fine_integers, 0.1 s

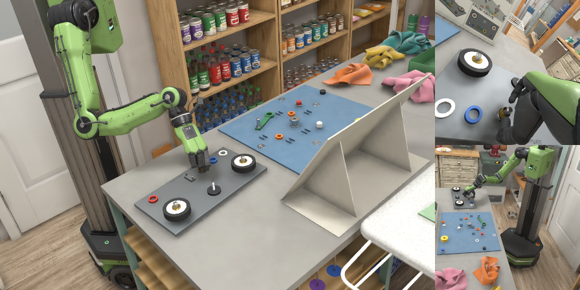R 485 -396 32, 0 0 -100, 58 -81 0, 18, tips 17 24 106, 17 70 108, 6 44 73, -10 41 65. Base. Camera 789 -1379 760, -20 82 -54, 98 17 -12
48509,-39613,3220,-29922,-9555,11,1789,1676,2382,10650,1695,6969,10815,641,4372,7315,-980,4055,6508,0,0,0

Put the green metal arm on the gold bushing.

48611,-39647,6916,-30216,-8556,13,1799,1655,2378,10674,1692,6976,10810,641,4377,7373,-984,4047,6568,0,0,-4
